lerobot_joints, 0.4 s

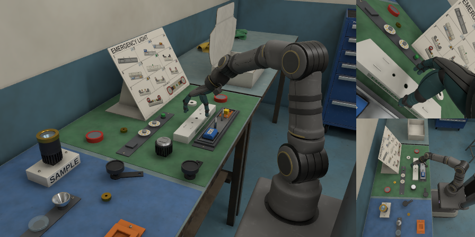R joints 48 7 11 109 34 38 -60, 450 -208 836, 0 0 -100, 100 0 0, 70, tips 12 -2 105, 21 80 106, 6 81 105. Torso joints 352. Base. Camera 59 757 1357, 38 -80 -47, -90 -44 1
{"j1.pos": 48.2, "j2.pos": 7.2, "j3.pos": 10.9, "j4.pos": 108.8, "j5.pos": 33.9, "j6.pos": 38.5, "j7.pos": -59.8, "grip.pos": 87, "thumb_x.pos": 12.4, "thumb_y.pos": -2.2, "thumb_z.pos": 104.6, "index_x.pos": 20.5, "index_y.pos": 80.4, "index_z.pos": 105.6, "middle_x.pos": 5.6, "middle_y.pos": 80.5, "middle_z.pos": 105.4, "t1.pos": 352.2, "forward.pos": 0.0, "left.pos": 0.0, "turn_left.pos": 0.0}

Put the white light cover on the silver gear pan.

{"j1.pos": 48.6, "j2.pos": 9.6, "j3.pos": 11.4, "j4.pos": 111.2, "j5.pos": 36.6, "j6.pos": 34.6, "j7.pos": -64.5, "grip.pos": 87, "thumb_x.pos": 12.5, "thumb_y.pos": -2.1, "thumb_z.pos": 104.7, "index_x.pos": 20.5, "index_y.pos": 80.7, "index_z.pos": 105.5, "middle_x.pos": 5.6, "middle_y.pos": 80.8, "middle_z.pos": 105.4, "t1.pos": 352.2, "forward.pos": 0.2, "left.pos": -0.1, "turn_left.pos": 0.0}
